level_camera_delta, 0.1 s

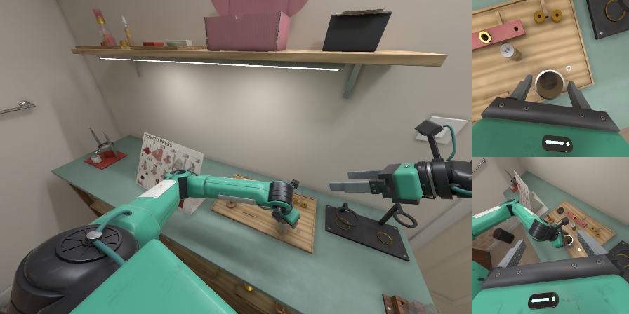R 269 272 279, -60 58 56, 78 25 57, 110. L 198 573 372, 30 93 23, 61 0 -79, 74. Base. Camera 657, 0 58 81, 100 0 0

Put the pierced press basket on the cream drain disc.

R500500500500500500500 L500515501500500499500 B500500500
